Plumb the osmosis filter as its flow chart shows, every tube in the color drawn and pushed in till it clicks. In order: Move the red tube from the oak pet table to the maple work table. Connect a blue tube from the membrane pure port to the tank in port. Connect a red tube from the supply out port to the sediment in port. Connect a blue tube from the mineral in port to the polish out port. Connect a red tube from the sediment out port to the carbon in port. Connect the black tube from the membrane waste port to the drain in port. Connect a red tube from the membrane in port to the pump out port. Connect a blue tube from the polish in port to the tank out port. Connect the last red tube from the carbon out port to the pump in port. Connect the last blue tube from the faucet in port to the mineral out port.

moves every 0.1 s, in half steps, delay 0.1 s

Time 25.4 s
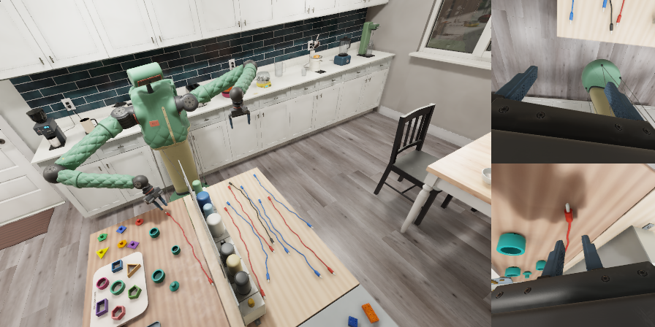C538 R343765482548582470553500585029e193691502 L473683581500600501405500468110e494625706

R499512501499512499500
hold
hold
hold
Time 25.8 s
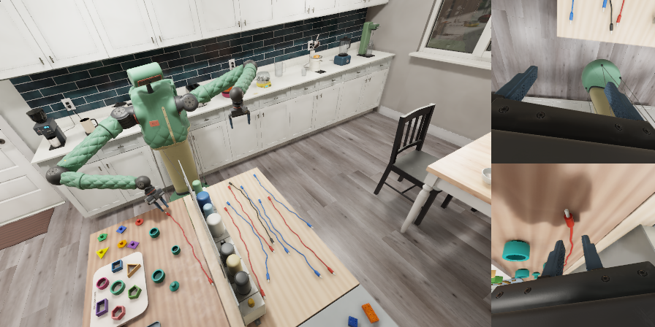C538 R343766482547582468556500583029e194694502 L473683581500600501405500468110e494625706

hold
hold
R494496503
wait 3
R500508500
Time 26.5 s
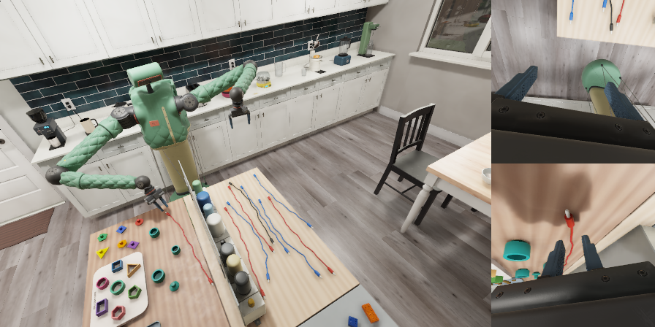C538 R343766482547582468556500583029e194694503 L472683581500600501405500468110e494625706

R503522497499502499500
R506538497500504497500
R506546497500504497500
R503544497499504499500e518526499
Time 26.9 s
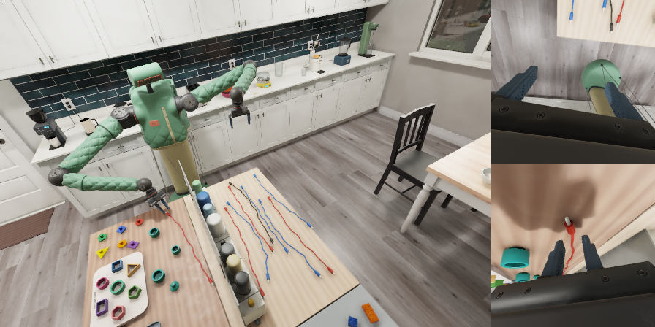C538 R344773481547582467557500582029e195699503 L473683581500600501405500468110e494625706

R500536500
R499522499
R497512500
R499506501
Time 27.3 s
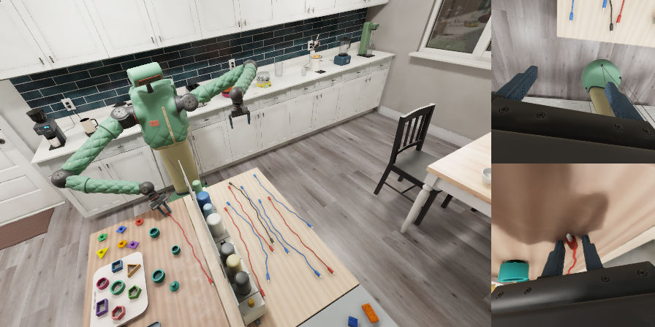C538 R344778481547581466558500581029e196701503 L472683581500600501405500468110e494625706

hold
R499506501501500501471
hold
hold
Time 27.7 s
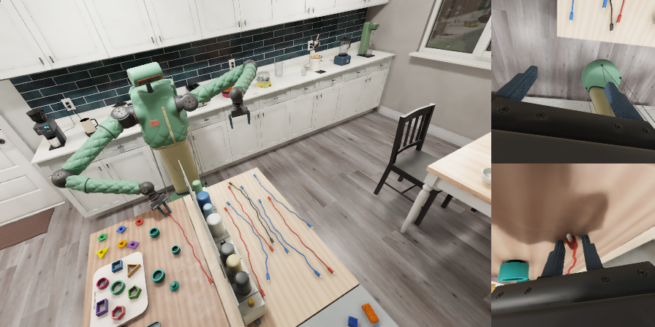C538 R344778481547582466558500581016e196701503 L473683581500600501405500468110e494625706

hold
hold
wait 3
R497496503500498500500
R496484507501496501500
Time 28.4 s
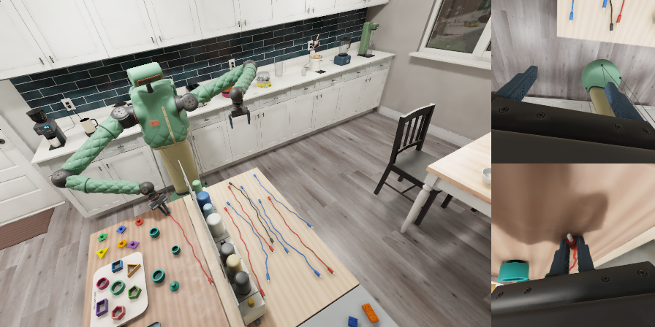C538 R344778481547582466558500581014e196701503 L473683581500600501405500468110e494625706

R494460511503494503500
R493438515503490506500e500454486
R491416520504486507500e500438483
R493404524506484509500e502436484
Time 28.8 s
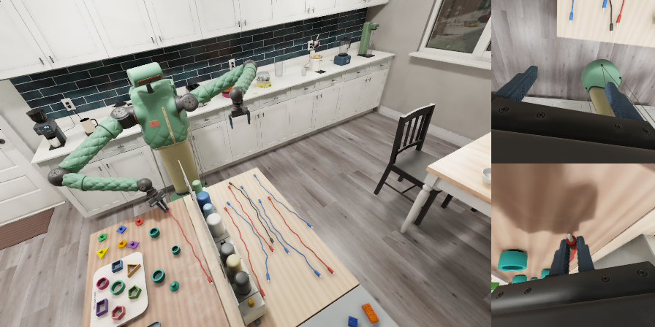C538 R343765485546584472551500586014e195693502 L472683581500600501405500468110e494625706

R494394525507482510500e502430484
R495392524507482510500e507430485
R495390521505482511500e506434486
R495388521505482511500e507436487
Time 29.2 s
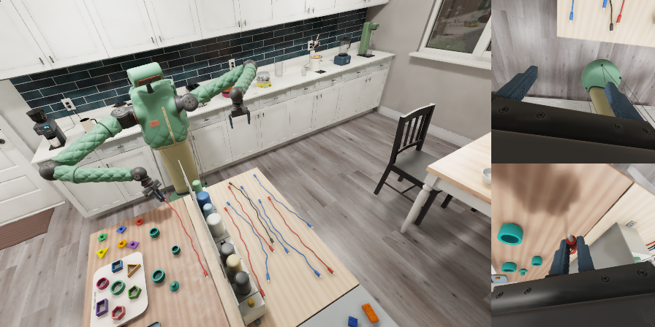C538 R342745489543588480541500591014e194678499 L473683581500600501405500468110e494625706

R494390523505482511500e506436489
R494388523504482510500e510436490
R495388524504482510500e514436489
R495388524503482511500
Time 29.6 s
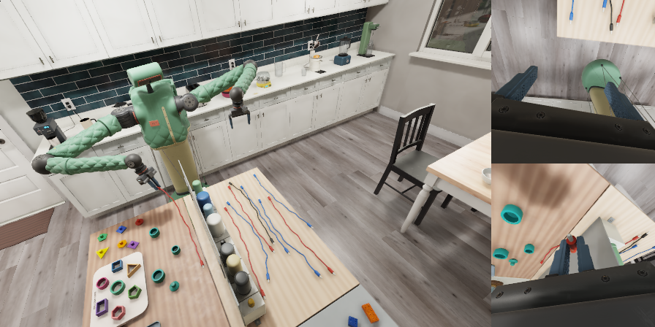C538 R342720494537592489528500596014e195664498 L472683581500600501405500468110e494625706

R495390524503482511500
R497388523503482511500
R494388523504482513500e527442491
R494392523503482511500e527438493
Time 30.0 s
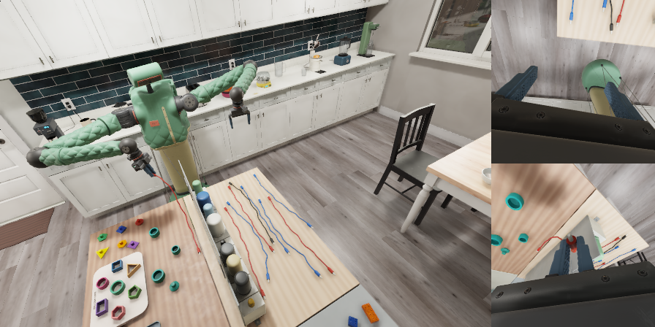C538 R341700498530595495516500599014e198652497 L473683581500600501405500468110e494625706

R494390523501482510500e526442495
R494390523503482511500e528442495
R494390523501482513500
R494390523500482511500
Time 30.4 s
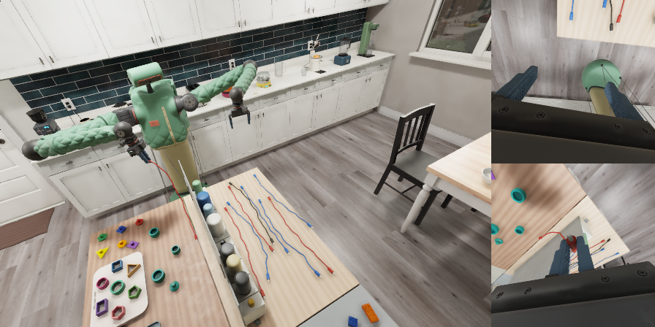C538 R340677502523597499503500600014e203639496 L472683581500600501405500468110e494625706

R495388524500482511500
R494392523500482511500e538442499
R494390523500482511500e538438502
R494390523498482513500e540442501
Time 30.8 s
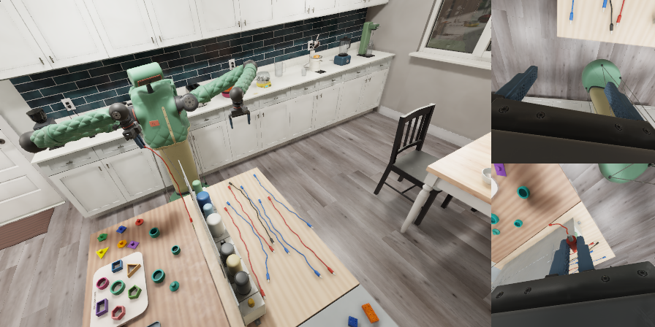C538 R340654507515599501490500599014e209626497 L473683581500600501405500468110e494625706

R494392523497482511500e541444502
R494390523497482511500e541442505
R493394521498484510500e541444508
R494398523498484510500e539444509
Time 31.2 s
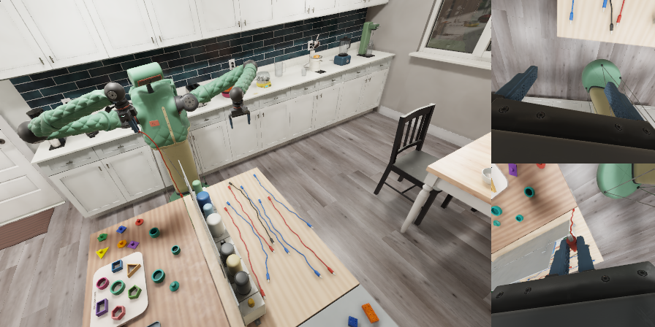C538 R339632511506600501477500597014e216614499 L473683581500600501405500468110e494625706

R494414520498486510500e526432522
R495430515497488508500e516420534
R494450511499492504500e507434533
R496466507499496501500e507458521
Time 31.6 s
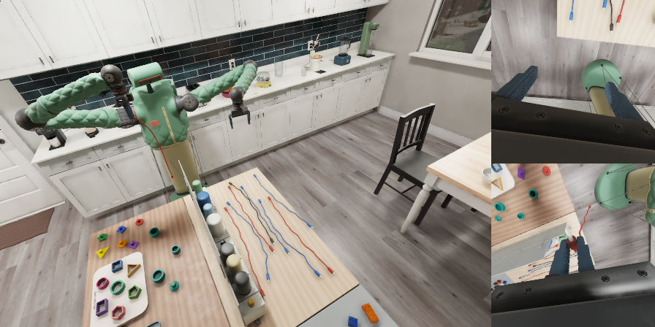C538 R339616515500600500468500595014e218598506 L473683581500600501405500468110e494625706

R494482503e507484507
Re510496499
hold
hold
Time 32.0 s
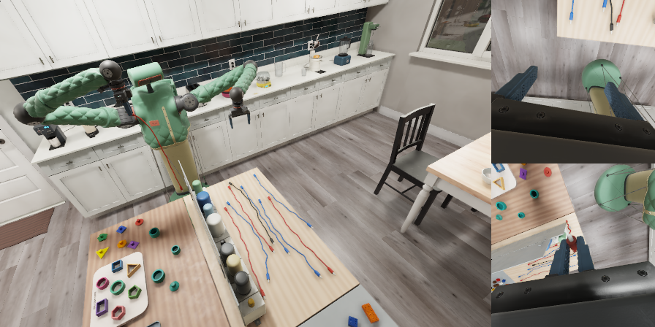C538 R339615514500600500468500595014e218596507 L472683581500600501405500468110e494625705

hold
hold
hold
R496498504
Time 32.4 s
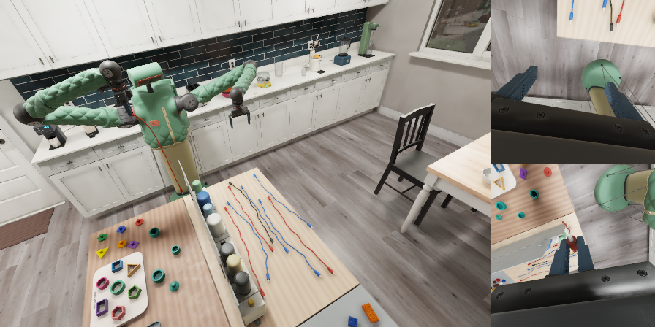C538 R339615515500600500468500595014e218596507 L473683581500600501405500468110e494625706

hold
hold
hold
hold
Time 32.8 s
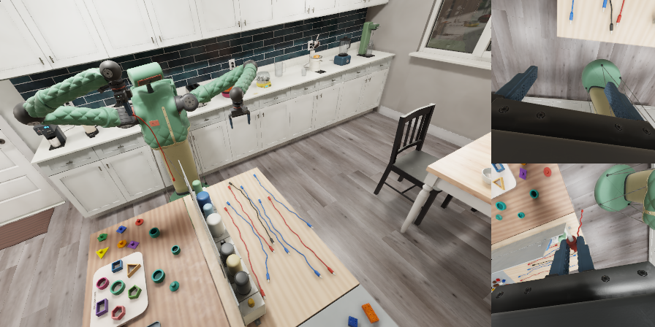C538 R339615515500600500468500595014e218596507 L473683581500600501405500468110e494625706

hold
B500501500
B500504499
B500507498
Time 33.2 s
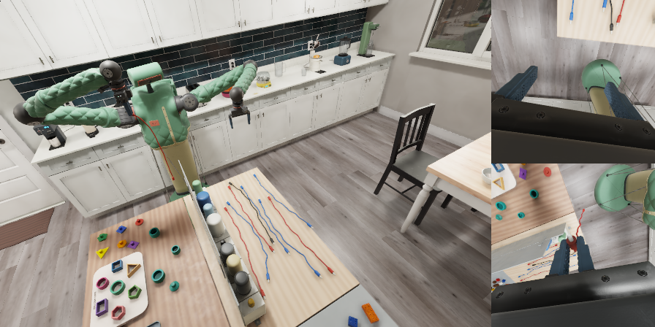C538 R339615515500600500468500595014e218596507 L473683581500600501405500468110e495625706

B500511497
B500514497
B500517496
B500520495
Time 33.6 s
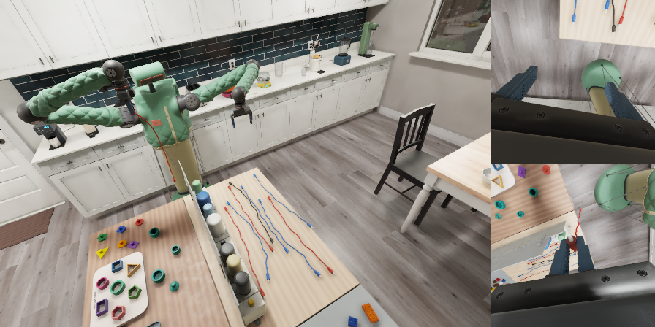C538 R344615517500600500469500595014e223596510 L479683582500600501405500469110e501625706

B500523494
B499527493
B499530493
B500532492
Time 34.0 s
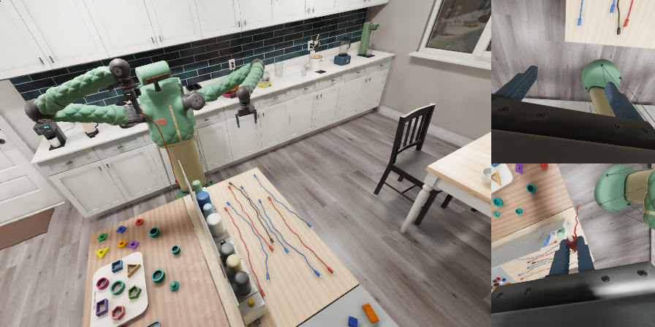C538 R352615520500600500471500596014e230596516 L488683582500600501404500471110e512625706

B500535491
B500538491
B500541490
B500542489
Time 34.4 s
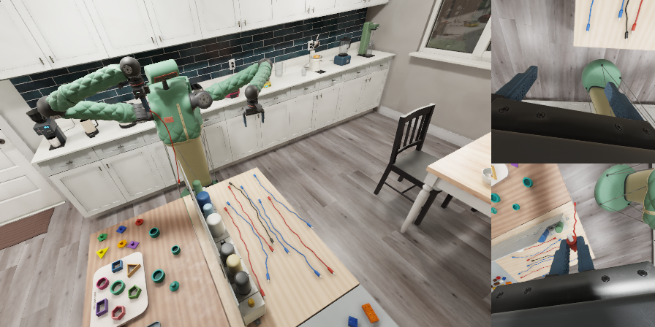C538 R362615524500600500474500596014e241596523 L499683582500600501404500474110e528625705

B500545489
B499546489
B499548488
B500550487
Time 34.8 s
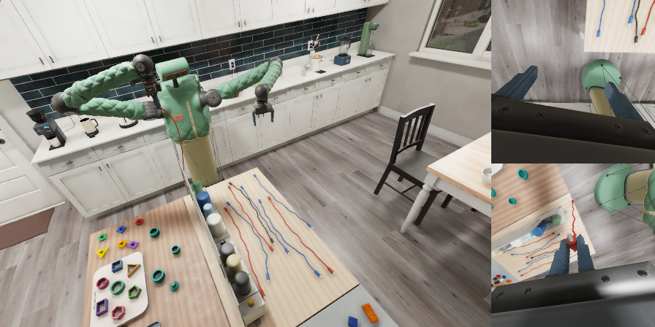C538 R376615528500600500477500597014e255596532 L515683582500600501403500477110e548625704

B500553487
B500554487
B500555487
B500556486
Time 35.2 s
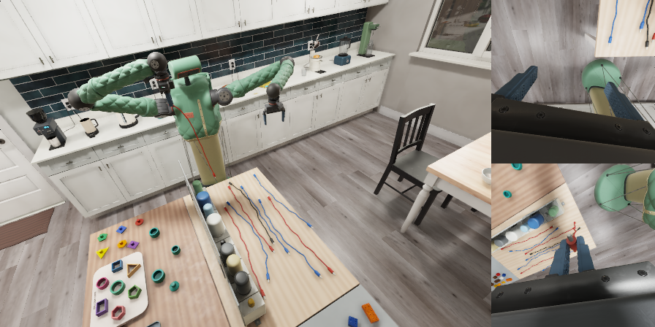C538 R393615533500600500481500598014e272596541 L534683581500600501402500481110e571625702

B500557486
B500558486
B500558486
B500559485
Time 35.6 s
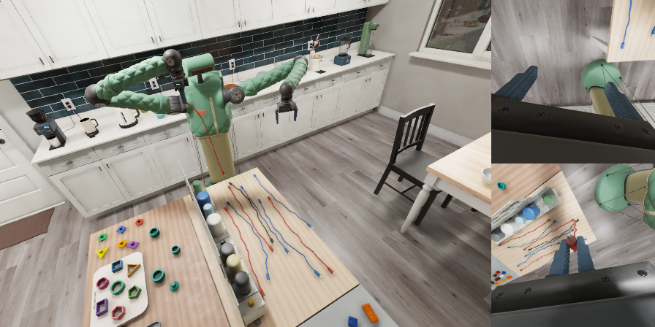C538 R410615537500600500485500599014e290596550 L553683580500600501401500485110e596625699

B500558485
B500559485
B500559485
B500559486
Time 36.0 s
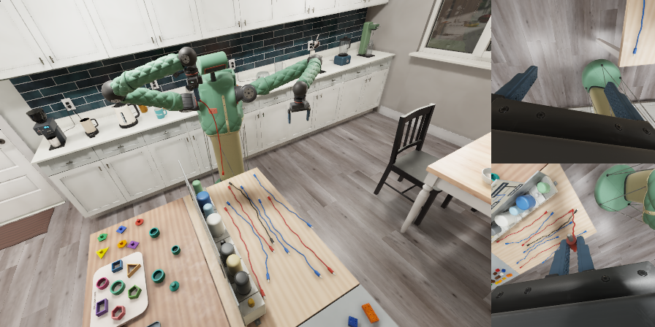C538 R428615541500600500489500599014e308596559 L573683577500600501401500489110e621625694

B500557486
B500557486
B500556486
R497498503500498500500 B499554487
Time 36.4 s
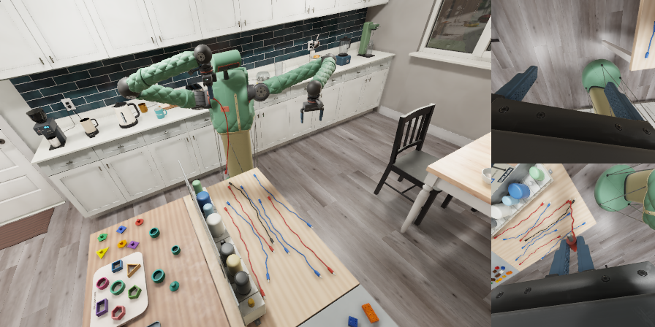C538 R446615544500600500493500600014e327596567 L593683574500600501400500493110e645625689

B499551487
B500551487
B500548488
B500547489
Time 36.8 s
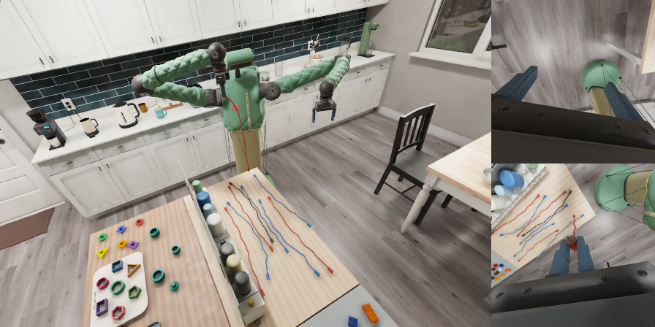C538 R462615546500600500496500600014e344596573 L610683571500600501400500497110e666625683

B500546489
B500542489
B500540490
R493496504 B500538490
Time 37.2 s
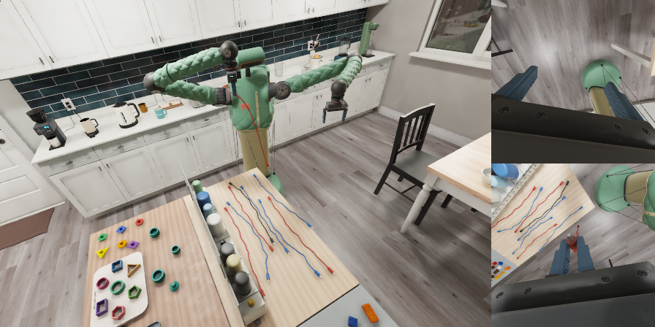C538 R476615547500600500499500600014e359596578 L624683567500600501400500500110e684625678

B500536491
B499533492
B499530493
B500527493
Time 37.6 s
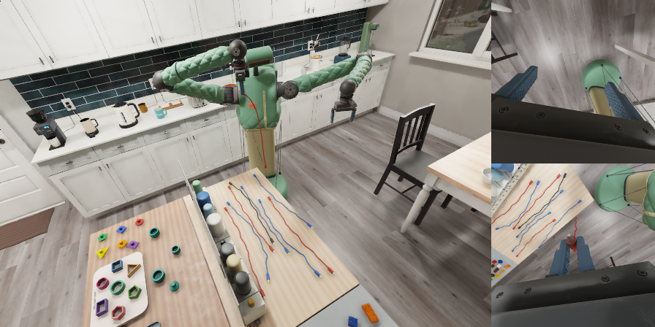C538 R487615547500600500502500600014e370596581 L635683564500600501400500502110e698625673

B500524494
B500521495
B500517496
B500514496
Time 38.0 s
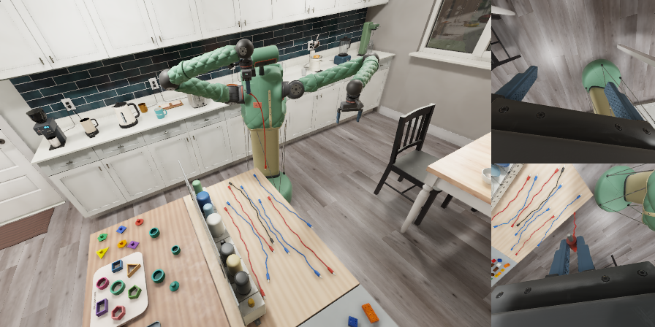C538 R494615547500600500503500600014e377596583 L643683561500600501400500504110e707625670

B500511497
B500507498
B500504499
B500502499
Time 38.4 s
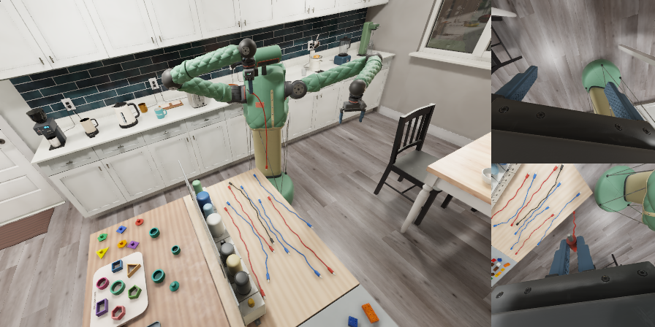C538 R496615548500600500504500600014e380596584 L645683561500600501400500505110e710625669

B501503498
B502506496
B503509494
B504512491
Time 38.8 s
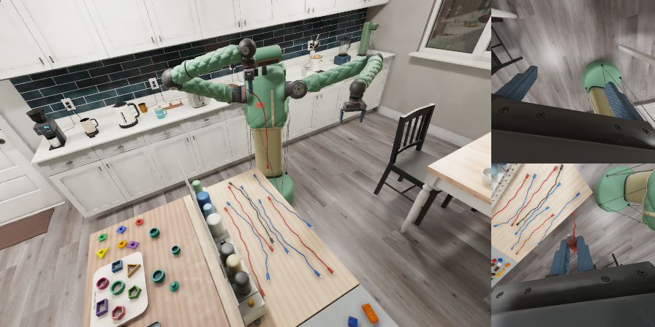C538 R496615547500600500505500600014e382596585 L645683559500600501400500506110e712625666

B506516488
B507520486
B508523484
B509525482
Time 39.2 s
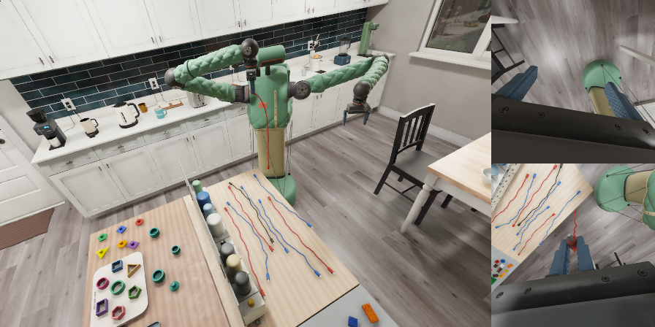C538 R499615545500600500509500600014e386596587 L649683551500600501400500510110e719625655

B510528479
B511531477
B512534476
B513537474
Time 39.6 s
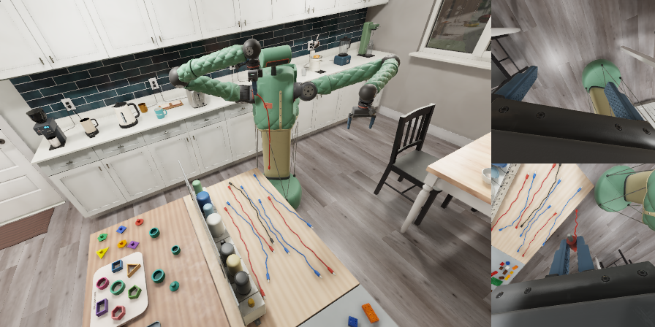C538 R502615541500600500515500599014e392596591 L652683538500600501401500516110e729625637

B514540471
B515542470
B516544468
B518547466
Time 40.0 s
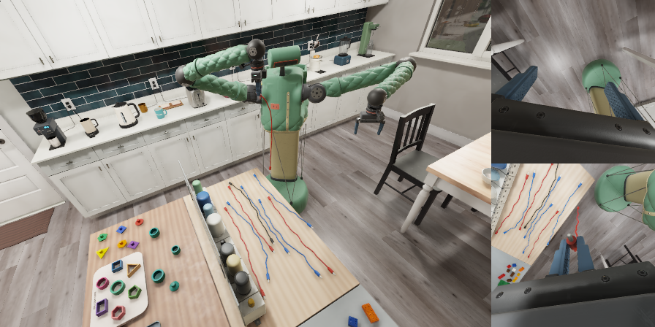C538 R507615536500600500524500597014e401596595 L655683519500600501403500525110e741625612

B518548465
B518549465
B519552462
B520553461
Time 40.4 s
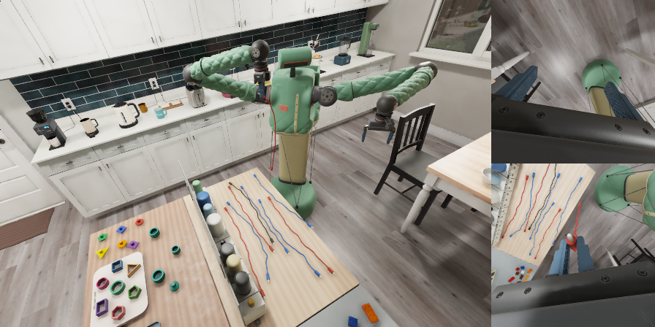C538 R511615530500600500534500594014e412596599 L657683497500600501406500535110e752625580

B520554461
B521554461
B521555460
B522557459
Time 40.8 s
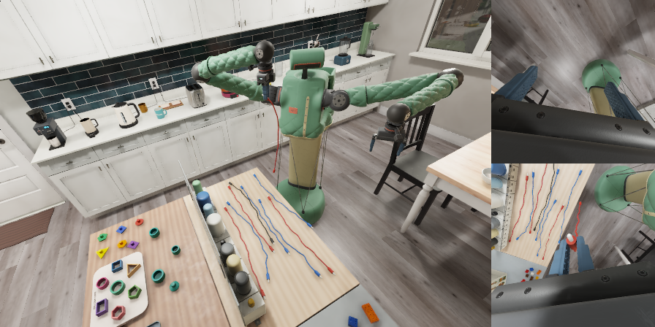C538 R515615521500600500545500589014e425596602 L656683472500600501411500545110e761625543

B521557459
B522558458
B522558458
B522557458
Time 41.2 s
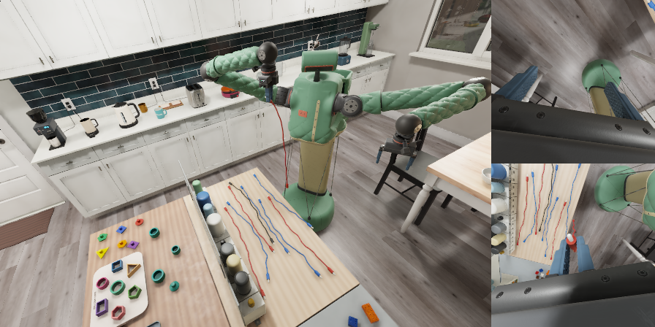C538 R519615511500600500557500582014e439596604 L652683443500600501418500557110e765625504

B521556459
B521558458
B521557459
B521555460
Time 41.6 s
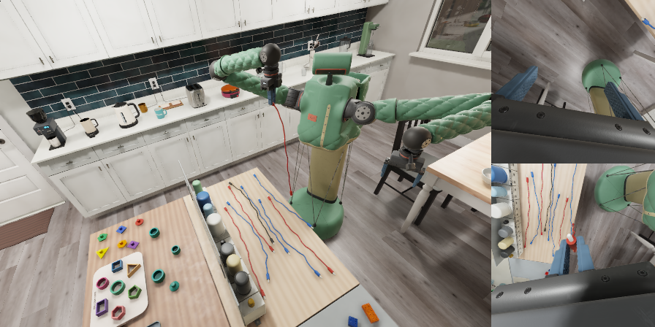C538 R521615504500600500565500576014e453596604 L646683422501600500424500565110e764625466

B521554460
B519552462
B519552463
B518549465
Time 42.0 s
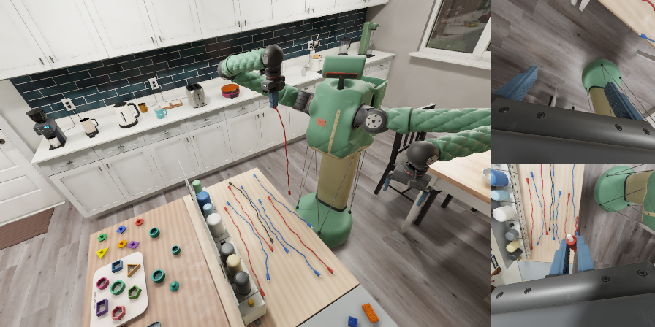C538 R522615495500600500573500568014e466596602 L637683400501600501432500574110e760625430

B518548465
B517545467
B516544468
B515542470
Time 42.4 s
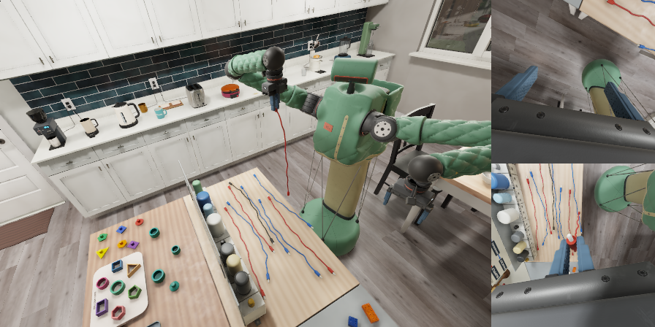C538 R522615487500600500579500561014e477596600 L627683381501600500440500580110e752625400

B514539472
B514537473
B512533476
B511531478
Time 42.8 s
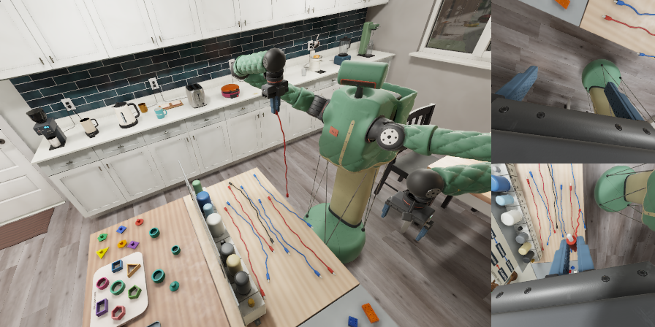C538 R522615481500600500584500554014e485596597 L618683367501600500446500584110e744625376

B510527480
B509525482
B508522484
B506519487
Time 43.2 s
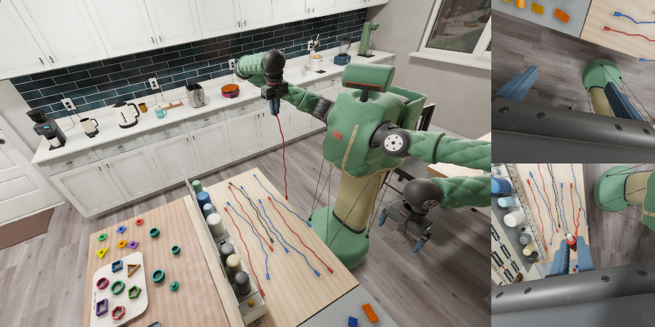C538 R521615477500600500587500550014e491596595 L611683358501600500451500587110e738625360

B505516489
B504512491
B503508494
B502505496
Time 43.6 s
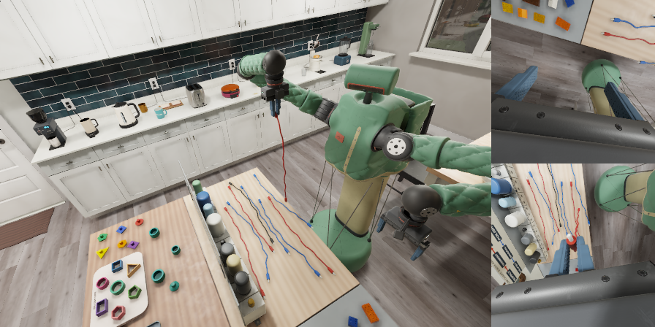C538 R521615475500600500588500547014e494596594 L608683354501600500453500588110e734625352

hold
hold
hold
hold
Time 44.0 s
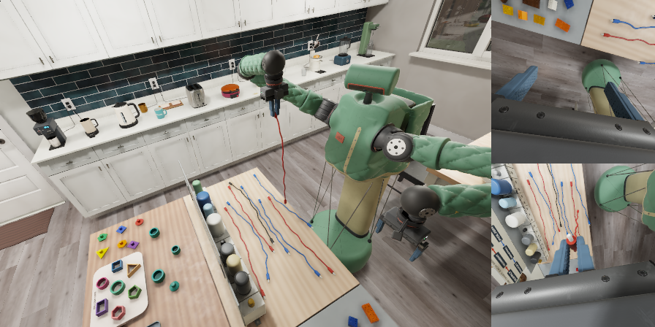C538 R521615475500600500588500547014e494596593 L607683353501600500454500589110e734625351

hold
hold
hold
hold
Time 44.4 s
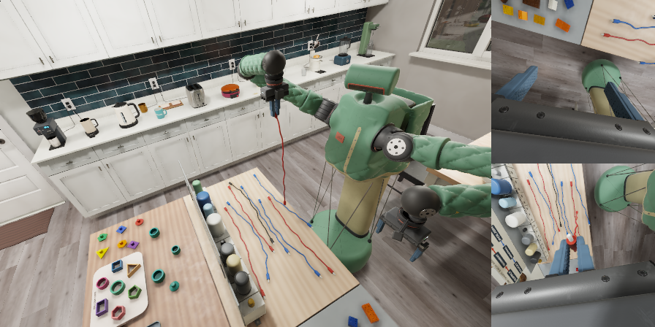C538 R521615475500600500588500547014e494596593 L607683353501600500454500589110e734625351

hold
hold
hold
hold
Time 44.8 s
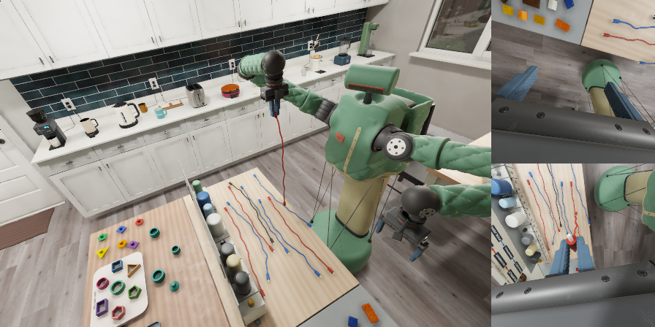C538 R521615475500600500588500547014e494596593 L607683353501600500454500589110e734625351

hold
hold
hold
hold
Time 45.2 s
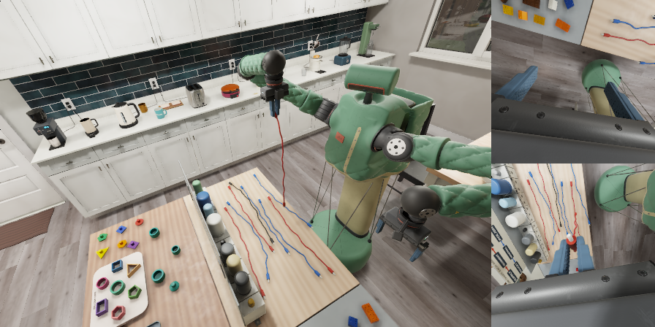C538 R521615475500600500588500547014e494596593 L607683353501600500454500589110e734625351

hold
hold
hold
hold
